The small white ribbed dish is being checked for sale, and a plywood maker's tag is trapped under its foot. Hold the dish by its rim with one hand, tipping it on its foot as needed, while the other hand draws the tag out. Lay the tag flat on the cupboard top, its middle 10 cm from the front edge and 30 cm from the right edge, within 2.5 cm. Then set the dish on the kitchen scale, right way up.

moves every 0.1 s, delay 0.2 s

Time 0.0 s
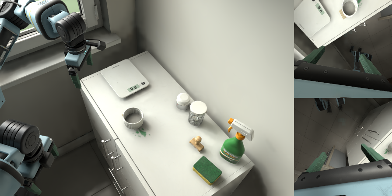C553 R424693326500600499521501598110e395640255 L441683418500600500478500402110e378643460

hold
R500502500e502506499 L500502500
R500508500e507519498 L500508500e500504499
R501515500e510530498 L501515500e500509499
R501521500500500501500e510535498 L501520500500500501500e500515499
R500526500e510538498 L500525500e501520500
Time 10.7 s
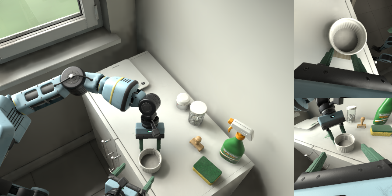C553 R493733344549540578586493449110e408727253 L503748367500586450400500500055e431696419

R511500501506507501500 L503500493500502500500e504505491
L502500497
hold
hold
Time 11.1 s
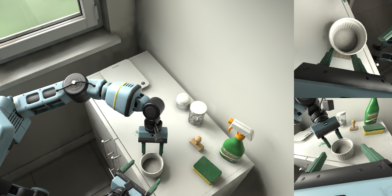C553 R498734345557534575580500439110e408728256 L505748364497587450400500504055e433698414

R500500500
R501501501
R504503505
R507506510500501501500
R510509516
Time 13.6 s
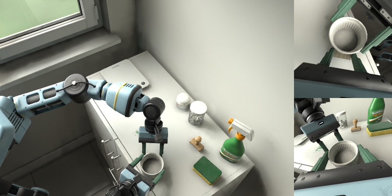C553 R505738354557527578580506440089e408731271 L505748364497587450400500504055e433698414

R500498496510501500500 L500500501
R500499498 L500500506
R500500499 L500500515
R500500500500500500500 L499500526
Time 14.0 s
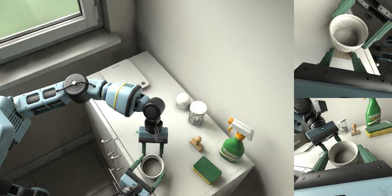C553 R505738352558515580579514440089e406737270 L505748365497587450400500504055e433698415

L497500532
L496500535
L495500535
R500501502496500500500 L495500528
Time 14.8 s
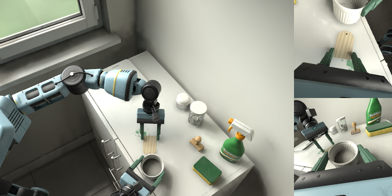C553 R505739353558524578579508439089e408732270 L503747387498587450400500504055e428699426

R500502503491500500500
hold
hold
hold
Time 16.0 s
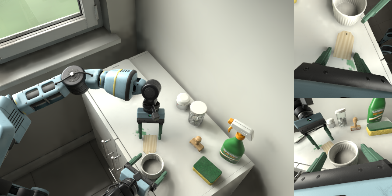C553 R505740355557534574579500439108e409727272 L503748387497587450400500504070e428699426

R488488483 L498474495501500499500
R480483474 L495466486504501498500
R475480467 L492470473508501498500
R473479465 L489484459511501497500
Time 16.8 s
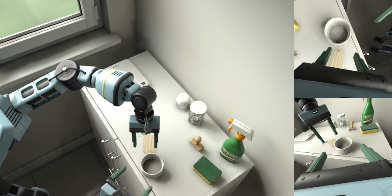C553 R488727333558534574579500438108e404726238 L497733365503595469400505507070e427684419

R491494489 L496499483504501499500
R497497496 L498500494
R500499500500499500500 L499500499500500500500
L500500500
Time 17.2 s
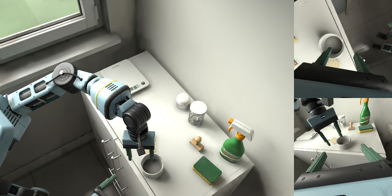C553 R483723327558534574579500438108e402725231 L494733356505597477401507509070e428681413

R500500500
hold
L500503499500500500464
L501507498
L501514496
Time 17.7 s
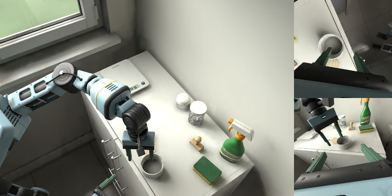C553 R483723327557534575579500439108e402725231 L494733356505597477401507509069e428681413

L501520495
L501521495
L501516496e504511500
L501510498
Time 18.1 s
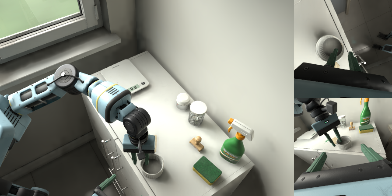C553 R483723327557534575579500439108e402725231 L494740354505597477401507509034e430684412

L500504500
hold
L500500500
hold
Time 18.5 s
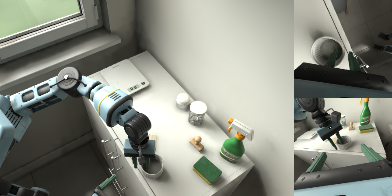C553 R483723327557534575579500439108e402725231 L494743353505597477401507509034e430686412

L500500500500500500466
hold
L500500500
hold
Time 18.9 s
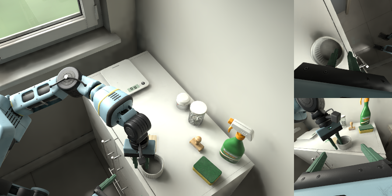C553 R483723327557534575579500439108e402725231 L494743353505597477401507509023e430686412

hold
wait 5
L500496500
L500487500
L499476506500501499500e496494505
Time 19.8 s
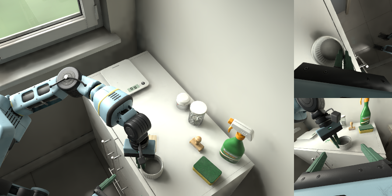C553 R483723327557534575579500439108e402725231 L494743353505597477401507509006e430686412

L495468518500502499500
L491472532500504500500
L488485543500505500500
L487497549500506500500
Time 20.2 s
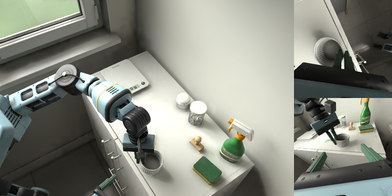C553 R483723327557534575579500439108e402725231 L494735357505597477401507510011e429684415

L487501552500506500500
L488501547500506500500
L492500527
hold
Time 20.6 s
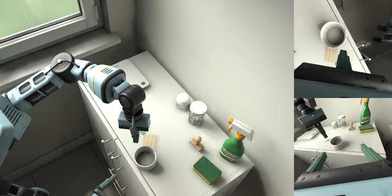C553 R483723327557534575579500439108e402725231 L488731380503597477402508519000e419684434

hold
R500500500 L503501494500499501540
L507501488499497501540
L512502478498495502540
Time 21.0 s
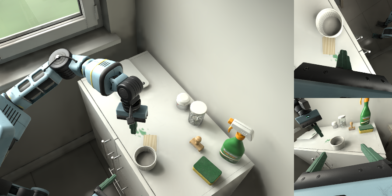C553 R483723327557534575579500439108e402725231 L487731384502597477402507521000e419685434

L517503470497493503540
L519504466497492504540
L518504467497492504540
L514503474498494503540
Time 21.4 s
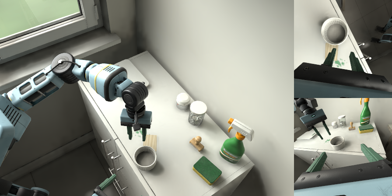C553 R483723327557534575579500439108e402725231 L492732373500596474401504513058e426685423

L509501484499496501531
L504500493499498500500
L501500498
hold
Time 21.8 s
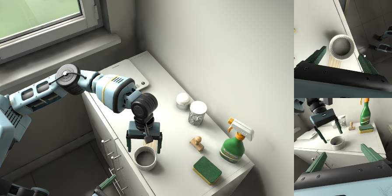C553 R483723327557534575579500439108e402725231 L498733364499596471400500504110e430686414

hold
L501505497
L501510494
L501517492
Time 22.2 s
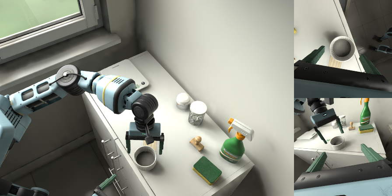C553 R483723327557534575579500439108e402725231 L498734363499596471400500504110e430686414

L501521492
L500519494
L500514496
L500507498
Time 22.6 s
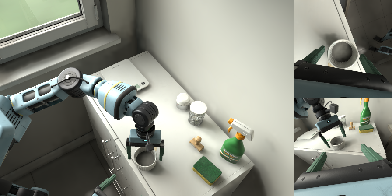C553 R483723327557534575579500439108e402725231 L498742360499596471400500505110e431689413

hold
hold
L500500500500500500460
L500500500500500500460
L500500500500500500460
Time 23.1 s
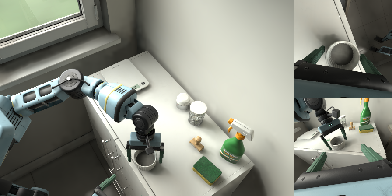C553 R483723327557534575579500439108e402725231 L498743359499596471400500504110e431690413

L500500500500500500460
L500500500500500500490
L500500500500500500490
L500500500500500500490
hold
L500498500
L500491500
L499482502
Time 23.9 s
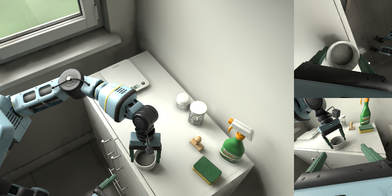C553 R483723327557534575579500439108e402725231 L498743359499596471400500504089e431690413

L497474512
L494470525
L490480538
L488493546
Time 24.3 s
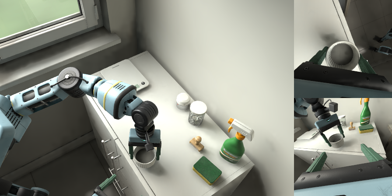C553 R483723327557534575579500439108e402725231 L497735363499596471400500504089e429686416

L487500550499500501500
L487500551
L487499551
L487499550
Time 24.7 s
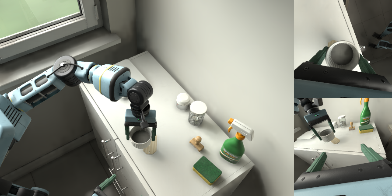C553 R483723327557534575579500439108e402725231 L492732383499595470400500504089e421686432

L487499550
L488500550
L488499550499500500500
L487499550
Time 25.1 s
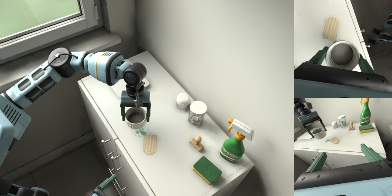C553 R483723327557534575579500439108e402725231 L487732405499595470400500504089e413689444

L487499550
L487500550
L488499550
L488499550
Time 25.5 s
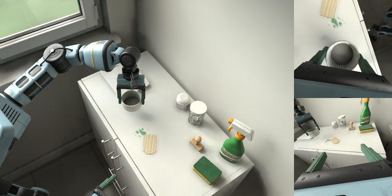C553 R483723327557534575579500439108e402725231 L482732427499595469400500504089e406692452

L488499550500500500500
L487500550
L487500549500500500500
L488500549
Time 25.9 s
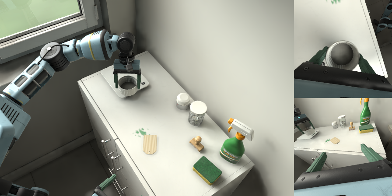C553 R483723327557534575579500439108e402725231 L477732447499595469400500504089e403693455

L489503545500500500500
L491508538
L495513523500500500500
L499515507
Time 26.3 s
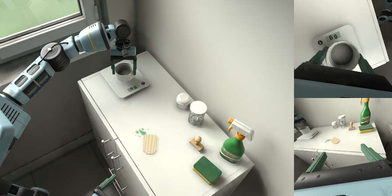C553 R483723327557534575579500439108e402725231 L471733470499595468400500504089e404694453

L501512500
L501508499
hold
L500500500
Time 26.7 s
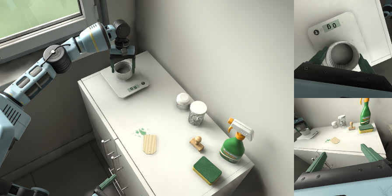C553 R483723327557534575579500439108e402725231 L470738474498595468400500504089e404696454

hold
hold
L500500500500500500520
L500501500
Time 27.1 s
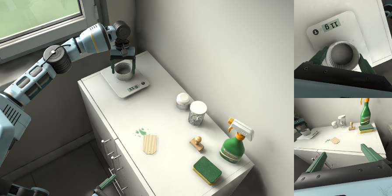C553 R483723327557534575579500439108e402725231 L470739474499595468400500504089e404696454

hold
hold
hold
hold
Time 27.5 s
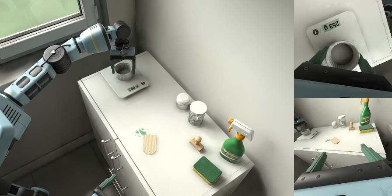C553 R483723327557534575579500439108e402725231 L470739474498595468400500504089e405696454

hold
hold
hold
hold
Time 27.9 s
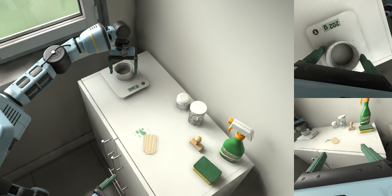C553 R483723327557534575579500439108e402725231 L470739474498595468400500504109e404697454

L500496500
L500488500
L500476498
L499463495
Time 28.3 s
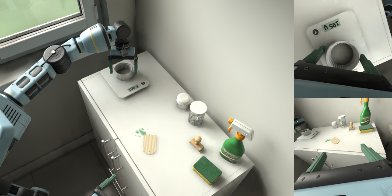C553 R483723327557534575579500439108e402725231 L470738474499595468400500504109e405696453

L497462489
L494472478
L492481472
L492484467e480504515
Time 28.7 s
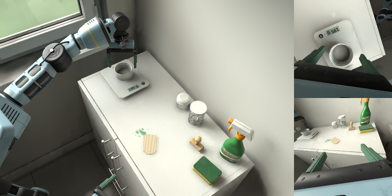C553 R483723327557534575579500439108e402725231 L470724470499595468400500504109e403690453

L491483461e484506512
L491485465
L494489474
L497494485
